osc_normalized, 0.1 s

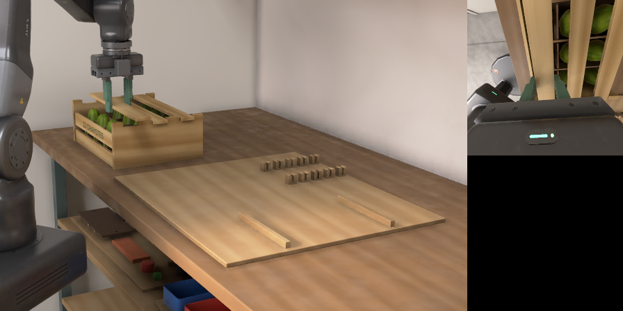R 510 9 128, 0 0 -100, 79 -61 0, 35. Camera -1004 -939 505, 88 38 -27, 40 -92 1

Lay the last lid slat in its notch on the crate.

[0.043, 0.059, -0.003, 0.000, 0.000, 0.000, 1.00]
